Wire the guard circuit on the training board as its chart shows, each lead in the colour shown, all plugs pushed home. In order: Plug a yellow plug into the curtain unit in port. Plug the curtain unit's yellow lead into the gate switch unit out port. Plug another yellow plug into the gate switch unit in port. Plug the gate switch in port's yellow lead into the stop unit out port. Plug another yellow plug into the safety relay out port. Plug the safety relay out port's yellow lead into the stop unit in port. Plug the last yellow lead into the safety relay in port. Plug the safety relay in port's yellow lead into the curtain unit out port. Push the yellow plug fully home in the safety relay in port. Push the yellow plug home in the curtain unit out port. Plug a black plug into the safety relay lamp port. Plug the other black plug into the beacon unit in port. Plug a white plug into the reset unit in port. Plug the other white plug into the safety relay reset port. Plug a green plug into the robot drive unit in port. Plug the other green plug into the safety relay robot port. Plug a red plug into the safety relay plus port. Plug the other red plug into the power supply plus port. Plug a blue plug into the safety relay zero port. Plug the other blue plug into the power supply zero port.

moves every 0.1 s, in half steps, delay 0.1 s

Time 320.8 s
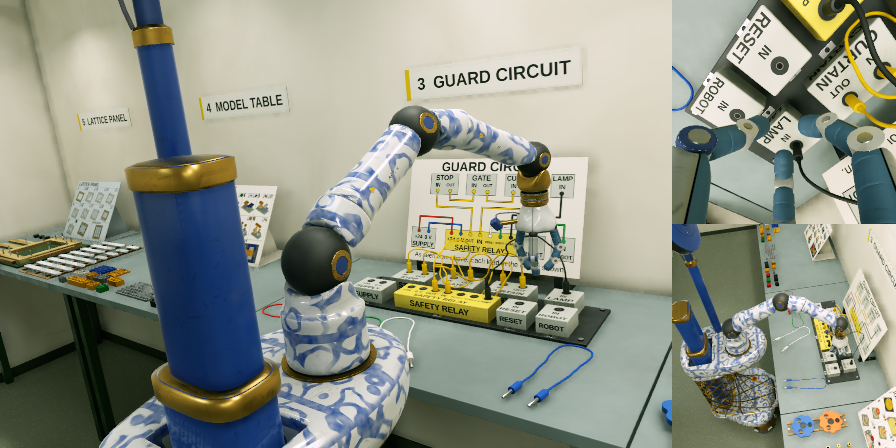C514 R597606551501600501542499591030t500478646i520511646m480511646e529516513

R405506473473482511500
R407514472471484511500
R409522472469486512500
R409526474467486512500e456510536
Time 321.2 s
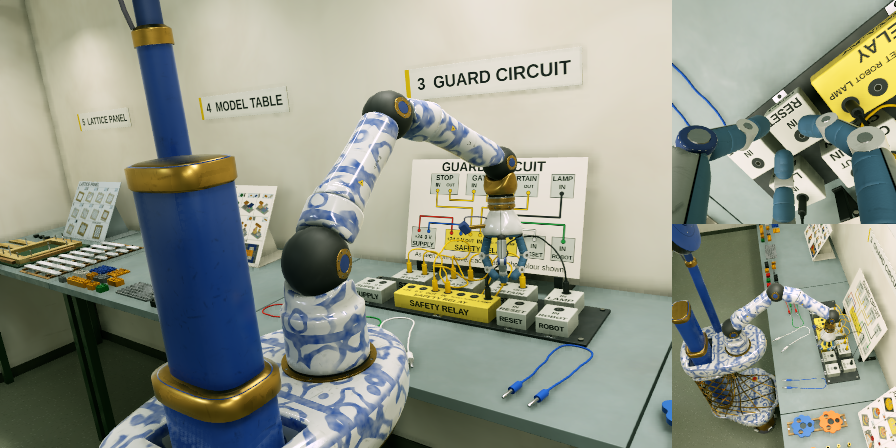C514 R579608545495599484531517594030t500478646i520511646m480511646e521511516

R411530474465486512500
R411532474464486510500
R411532474464486508500
R411532474464486506500
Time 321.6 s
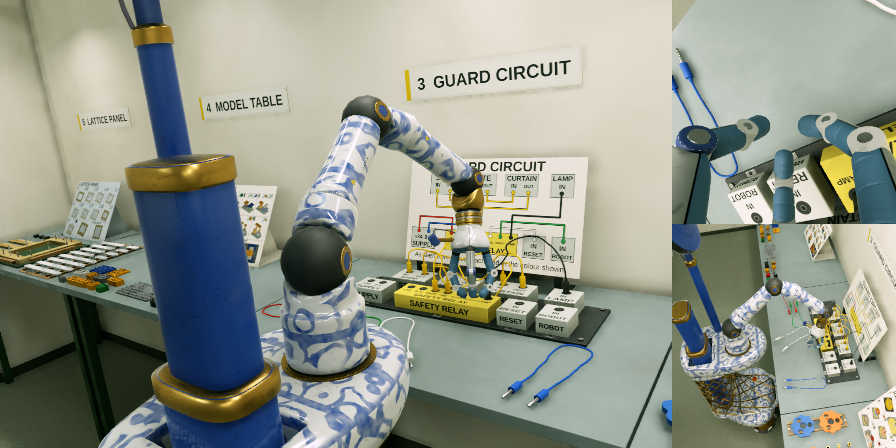C514 R557615538491590457518544588030t500478646i520511646m480511646e508514524

R413532474466486506500
R415532474466486506500
R419532476470488503500
R423532478474490501500
